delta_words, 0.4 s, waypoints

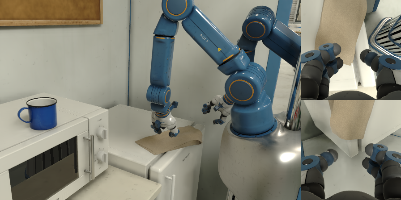R 324 466 1238, -43 81 40, -60 -59 54, 44, tips 0 -34 116, 15 33 118, -15 33 117. L 87 466 1037, 20 85 48, 79 15 -60, 30, tips 0 27 115, 15 -26 118, -15 -25 117. Camera 1426, 1 31 95, 100 -5 0

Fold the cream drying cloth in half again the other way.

R right 13 down 11 near 5 tipnear 10 cw 11 tipleft 16 open 16t500492500i500508500m500508500 L right 7 away 58 tipnear 8 ccw 25 open 1t500501500i500500499m500500500
